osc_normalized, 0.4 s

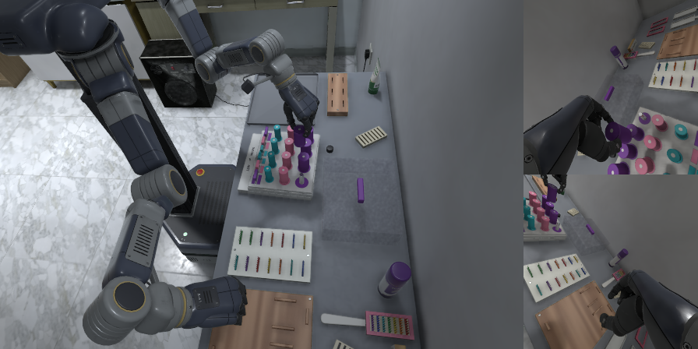R 372 -632 247, 0 0 -100, 92 40 0, 17, tips 15 24 124, 15 69 126, 6 44 74, -10 40 66, -21 39 60. L 495 -153 204, 0 0 -100, -77 64 0, 17, tips 15 -24 124, 16 -68 125, 6 -45 63, -10 -43 56, -22 -42 51. Base. Camera 529 -756 881, -15 55 -82, 99 9 -12

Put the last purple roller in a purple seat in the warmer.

[0.000, 0.000, 0.000, 0.000, 0.000, 0.000, 0.64, 0.000, 0.000, 0.000, 0.000, 0.000, 0.000, 0.000, 0.000, 0.000, 0.000, 0.000, 0.000, 0.000, 0.000, 0.000, 0.030, -0.413, -0.190, 0.000, 0.000, 0.000, 0.97, 0.000, 0.000, 0.000, 0.000, 0.000, 0.000, 0.000, 0.000, 0.000, 0.000, 0.000, 0.000, 0.000, 0.000, 0.000, 0.000, 0.000, 0.000]
